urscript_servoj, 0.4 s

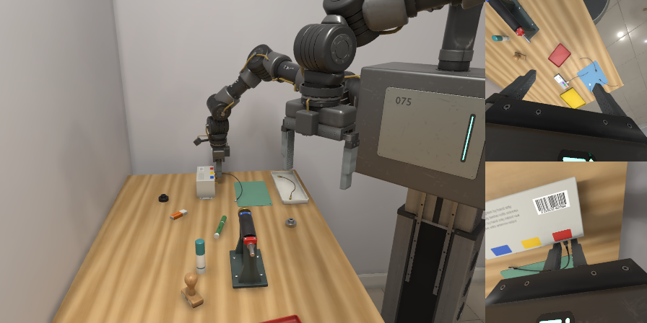R joints 58 111 -112 81 -40 14 -74, 48 -793 53, -5 -5 -100, -64 -76 7, 19. L joints 138 -12 -115 87 -55 49 -166, 451 -72 387, 0 0 -100, 0 100 0, 110. Torso joints 762. Base. Camera 964 261 635, -66 -66 -36, -71 71 0
servoj([1.0059, 1.9386, -1.9568, 1.4109, -0.7002, 0.2523, -1.2913]) # right
rq_move(211) # right
servoj([2.4122, -0.2095, -2.0034, 1.5109, -0.9635, 0.8542, -2.9045]) # left
rq_move(0) # left
set_torso([0.762])
set_base([0.000, 0.000, 0.0000])

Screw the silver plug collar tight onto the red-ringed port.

servoj([0.8734, 1.8184, -1.8084, 1.6555, -0.9634, -0.3965, -0.9554]) # right
rq_move(235) # right
servoj([2.4129, -0.2070, -2.0006, 1.5159, -0.9634, 0.8511, -2.9015]) # left
set_base([0.000, 0.000, 0.0001])
